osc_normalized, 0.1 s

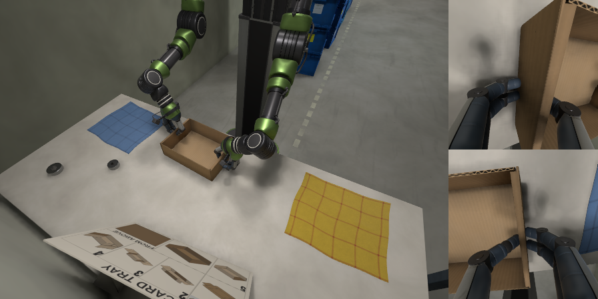R 530 -75 65, 0 -1 -100, 1 -100 1, 4, tips 0 -11 143, 12 10 145, -12 10 145. L 529 175 23, 1 -34 -94, 0 -94 34, 9, tips 0 14 144, 12 -12 143, -12 -12 143. Base. Camera 947 470 693, -54 -37 -76, -55 83 -2

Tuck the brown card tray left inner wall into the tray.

[0.000, 0.000, 0.000, 0.000, 0.000, 0.000, 1.00, 0.000, 0.000, 0.000, 0.000, 0.000, 0.000, 0.000, 0.000, 0.000, 0.006, 0.006, -0.001, 0.000, 0.000, 0.000, 1.00, 0.000, 0.000, 0.000, 0.000, 0.000, 0.000, 0.000, 0.000, 0.000, 0.000, 0.000, 0.000]
